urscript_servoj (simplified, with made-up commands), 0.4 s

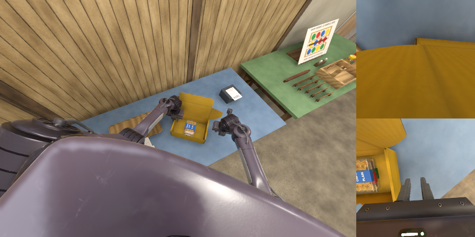R joints 13 8 -26 75 -24 -70 43, 510 -92 124, 21 2 -98, 11 -99 0, 22. L joints 19 6 -8 53 -24 -69 35, 513 209 60, 0 0 -100, 11 -99 0, 20. Torso joints 944. Base. Camera 117 25 877, 44 18 -88, 38 -93 0
right: servoj([0.2209, 0.1326, -0.4545, 1.3061, -0.4269, -1.2147, 0.7510])
right: rq_move(204)
left: servoj([0.3247, 0.1030, -0.1424, 0.9295, -0.4119, -1.2096, 0.6023])
left: rq_move(208)
set_torso([0.944])
set_base([0.000, 0.000, 0.0000])

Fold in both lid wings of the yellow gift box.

left: servoj([0.3269, 0.1032, -0.1409, 0.9258, -0.4126, -1.2095, 0.6009])
left: rq_move(232)
set_base([0.000, 0.000, 0.0001])
